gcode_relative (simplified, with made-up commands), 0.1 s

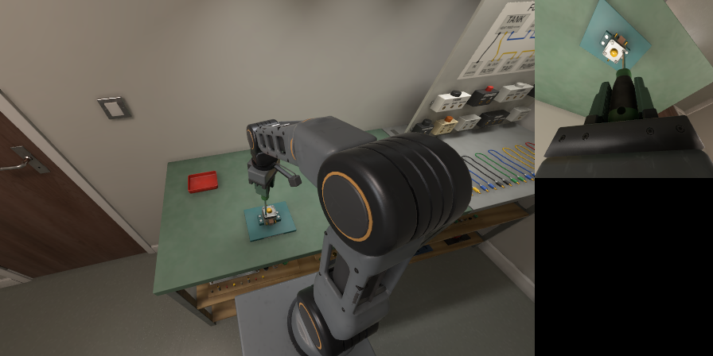R 413 47 235, -1 0 -100, -74 67 1, 31. Base. Head -15 47. Camera 17 146 714, 66 -18 -73, -26 -97 0

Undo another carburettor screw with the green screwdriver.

G91 G1 X-0.2 Y-0.3 Z-1.2 A-0.1 B-0.2 C-6.6 S23.2
